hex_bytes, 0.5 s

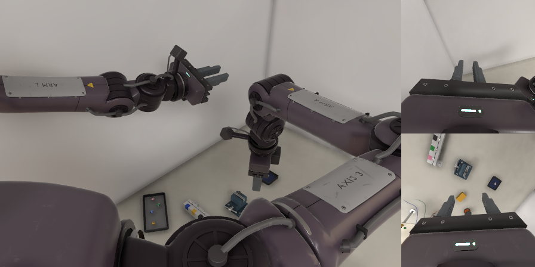R 143 598 637, 4 97 24, 22 -24 94, 66. L 42 363 758, 77 10 63, 57 31 -76, 22. Camera 763, -1 59 81, 100 2 0

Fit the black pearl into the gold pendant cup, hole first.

done
